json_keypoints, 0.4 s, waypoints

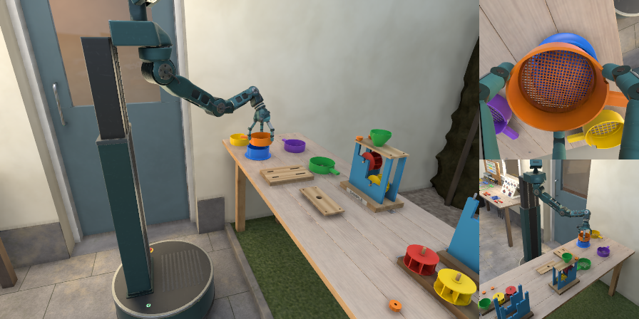R 604 207 121, 0 1 -100, -60 80 1, 124, tips 0 -72 154, 60 35 153, -60 35 153. Base. Camera 68 -1206 632, 26 88 -40, 96 -28 1
{"arm": {"points": [604.4, 205.8, 241.2, 647.6, 149.5, 120.6, 560.7, 264.1, 121.8], "thumb": [0.0, -71.9, 153.5], "index": [60.0, 34.7, 152.8], "middle": [-60.1, 34.7, 152.9]}, "base": [0.0, 0.0, 0.000]}

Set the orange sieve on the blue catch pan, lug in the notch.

{"arm": {"points": [605.3, 203.5, 240.6, 643.9, 153.3, 119.9, 565.7, 256.4, 121.4], "thumb": [0.0, -56.6, 155.2], "index": [45.0, 17.7, 153.8], "middle": [-44.1, 16.7, 153.9]}, "base": [-0.5, 0.0, 0.020]}
